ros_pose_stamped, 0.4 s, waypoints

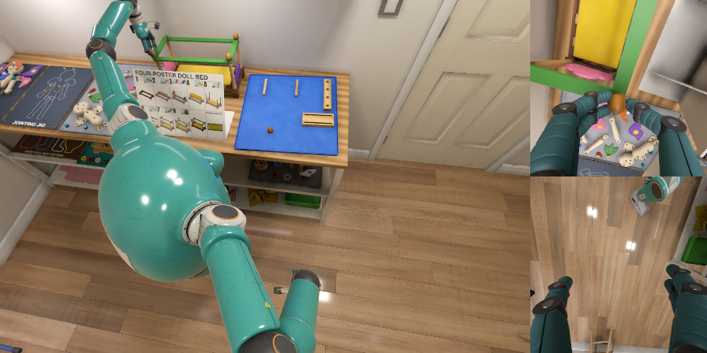R 112 -456 64, 1 1 -100, 64 77 1, 126, tips 0 -75 146, 12 74 147, -12 74 147. L 332 747 251, 1 -1 -100, -59 -81 0, 17, tips 0 17 145, 12 -16 146, -12 -17 146. Base. Camera -9 -498 1024, 30 41 -86, 74 -67 -5
right_pose: {position: {x: 0.1120, y: -0.4556, z: 0.0642}, orientation: {x: 0.342, y: 0.940, z: 0.005, w: 0.002}}
right_gripper: {position: 0.1261}
right_thumb: {thumb_x: 0.0000, thumb_y: -0.0749, thumb_z: 0.1456}
right_index: {index_x: 0.0115, index_y: 0.0737, index_z: 0.1467}
right_middle: {middle_x: -0.0115, middle_y: 0.0737, middle_z: 0.1467}
left_pose: {position: {x: 0.3324, y: 0.7465, z: 0.2510}, orientation: {x: 0.950, y: -0.312, z: 0.007, w: 0.002}}
left_gripper: {position: 0.0167}
left_thumb: {thumb_x: 0.0000, thumb_y: 0.0169, thumb_z: 0.1445}
left_index: {index_x: 0.0115, index_y: -0.0163, index_z: 0.1457}
left_middle: {middle_x: -0.0115, middle_y: -0.0175, middle_z: 0.1458}
base: {forward: 0.0000, left: 0.0000, turn_left: 0.000}

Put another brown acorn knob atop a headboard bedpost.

right_pose: {position: {x: 0.1119, y: -0.4556, z: 0.0642}, orientation: {x: 0.342, y: 0.940, z: 0.005, w: 0.002}}
right_index: {index_x: 0.0115, index_y: 0.0736, index_z: 0.1468}
right_middle: {middle_x: -0.0115, middle_y: 0.0736, middle_z: 0.1468}
left_pose: {position: {x: 0.3323, y: 0.7465, z: 0.2509}, orientation: {x: 0.983, y: -0.185, z: 0.005, w: 0.005}}
left_gripper: {position: 0.0037}
left_thumb: {thumb_x: 0.0000, thumb_y: 0.0180, thumb_z: 0.1446}
left_index: {index_x: 0.0115, index_y: -0.0174, index_z: 0.1457}
left_middle: {middle_x: -0.0115, middle_y: -0.0185, middle_z: 0.1458}
base: {forward: 0.0001, left: 0.0000, turn_left: 0.000}
